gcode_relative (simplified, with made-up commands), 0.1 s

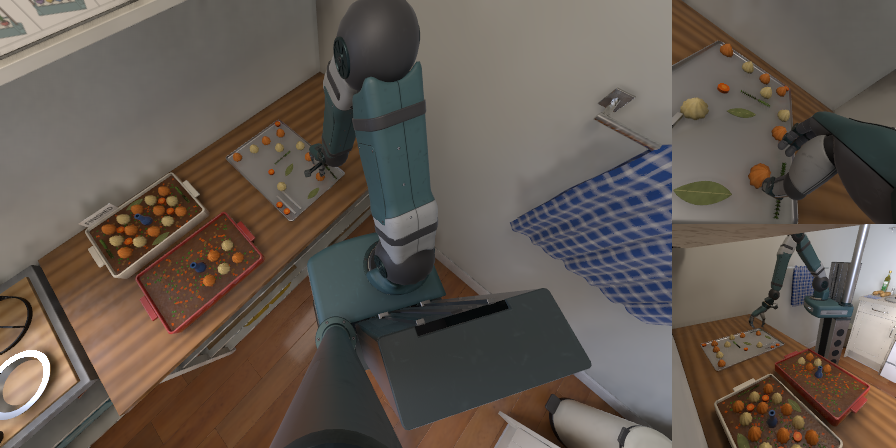R 503 93 75, 1 2 -100, 99 15 1, 46, tips 15 16 125, 21 77 125, 4 77 126. Base. Camera -6 159 790, 35 -9 -93, -25 -97 0

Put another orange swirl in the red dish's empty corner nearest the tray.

G91 G1 X0.0 Y0.1 Z-4.0 A0.0 B0.0 C0.0 S45.9
